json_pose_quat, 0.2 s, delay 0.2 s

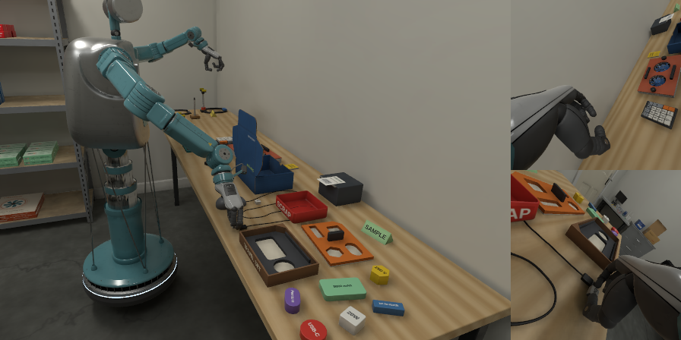R 377 -703 803, 0 -4 -100, 6 -100 4, 6, tips 18 31 106, 18 61 107, 7 43 71. L 521 299 1163, 3 -1 -100, -94 35 -3, 12, tips 18 -28 106, 17 -66 108, 7 -43 74. Base. Camera 150 -1572 1358, 29 88 -38, 95 -30 3
{"right": {"position": [0.377, -0.703, 0.803], "rotation": [0.018, 0.999, 0.031, -0.002], "gripper": 0.006, "thumb": [0.018, 0.031, 0.106], "index": [0.018, 0.061, 0.107], "middle": [0.007, 0.043, 0.071]}, "left": {"position": [0.521, 0.299, 1.163], "rotation": [0.010, -0.571, 0.821, -0.014], "gripper": 0.012, "thumb": [0.018, -0.028, 0.106], "index": [0.017, -0.066, 0.108], "middle": [0.007, -0.043, 0.074]}, "base": [0.000, 0.000, 0.000]}

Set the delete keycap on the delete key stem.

{"right": {"position": [0.378, -0.689, 0.830], "rotation": [0.018, 0.999, 0.034, -0.002], "gripper": 0.000, "thumb": [0.018, 0.037, 0.104], "index": [0.019, 0.055, 0.105], "middle": [0.007, 0.043, 0.067]}, "left": {"thumb": [0.018, -0.028, 0.107], "index": [0.018, -0.065, 0.108]}}
